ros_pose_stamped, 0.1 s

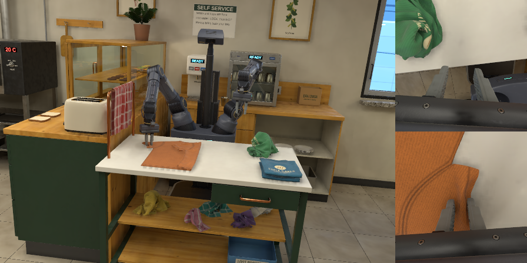R 517 -281 795, 0 0 -100, 54 -84 0, 19. L 363 257 1010, -1 0 -100, -18 -98 0, 40. Base. Camera 2495 270 1452, -96 -12 -27, -14 99 6
right_pose: {position: {x: 0.5170, y: -0.2809, z: 0.7945}, orientation: {x: 0.959, y: 0.282, z: 0.001, w: 0.001}}
right_gripper: {position: 0.0193}
left_pose: {position: {x: 0.3630, y: 0.2574, z: 1.0105}, orientation: {x: 0.996, y: -0.090, z: -0.002, w: 0.001}}
left_gripper: {position: 0.0401}
base: {forward: 0.0000, left: 0.0000, turn_left: 0.000}

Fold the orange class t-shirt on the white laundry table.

right_pose: {position: {x: 0.5157, y: -0.2788, z: 0.7928}, orientation: {x: 0.959, y: 0.282, z: 0.000, w: 0.000}}
right_gripper: {position: 0.0173}
left_pose: {position: {x: 0.3628, y: 0.2575, z: 1.0106}, orientation: {x: 0.996, y: -0.090, z: -0.003, w: 0.001}}
base: {forward: 0.0001, left: -0.0001, turn_left: 0.000}
